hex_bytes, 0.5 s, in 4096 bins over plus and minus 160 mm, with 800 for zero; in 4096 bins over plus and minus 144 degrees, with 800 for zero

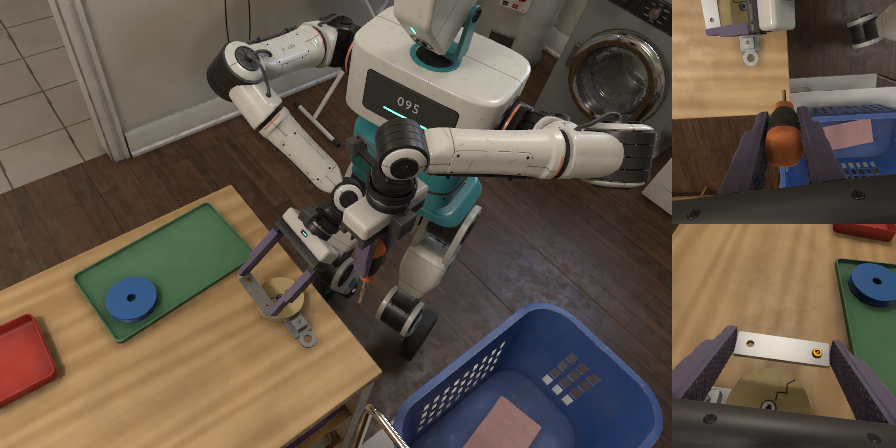R -69 907 515, -62 63 -47, -61 0 79, 99. L 122 707 463, 0 100 -1, 74 1 67, 29. Base. Camera 999, 7 79 60, 100 -9 0

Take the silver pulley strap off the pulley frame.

8CF65EAB87FC8048024E45D2CE78BF803801894FFF800800800
